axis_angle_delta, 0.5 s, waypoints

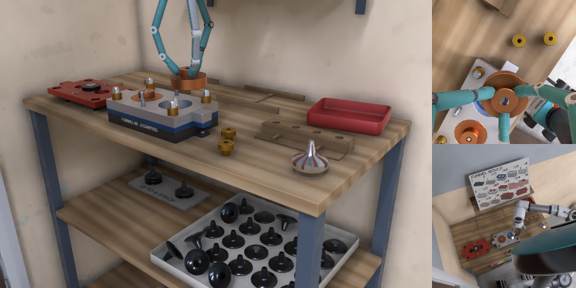R 501 -76 132, 0 -1 -100, -99 -13 0, 29, tips 0 -20 198, 19 11 199, -19 11 199. Base. Camera 12 -693 311, 62 68 -39, 74 -68 -2

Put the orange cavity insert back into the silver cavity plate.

position: -0.3 4.8 -3.0; rotation: 0.98 -0.20 0.09 0.4; gripper: 1.4; thumb: 0.0 2.5 -0.9; index: -3.3 -2.0 -1.6; middle: 3.2 -1.9 -1.5
base: 0.0 0.0 0.0
